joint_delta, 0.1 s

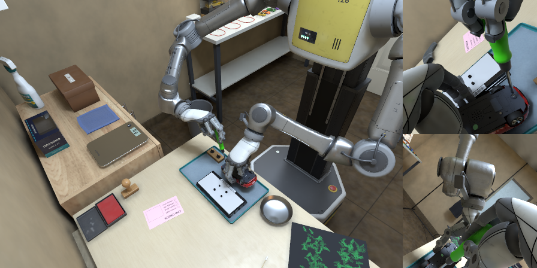R joints 42 52 -54 94 141 -57 -102, 526 -98 132, 0 64 -77, -34 72 60, 3, tips 21 59 124, 26 78 138, 6 78 139, -11 43 71. L joints 28 18 -66 107 -5 -95 71, 522 23 45, 0 12 -99, -100 -1 0, 51, tips 13 -17 134, 26 -83 135, 7 -84 135, -11 -47 60. Torso joints 768. Base. Camera 919 392 777, -40 -59 -70, -77 63 -8

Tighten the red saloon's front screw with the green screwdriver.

R585410486354475251384497t506525480i497482496m500481494r500500500 L500500501502500498499486t503463490i498519496m499519494r500501500 B500500500
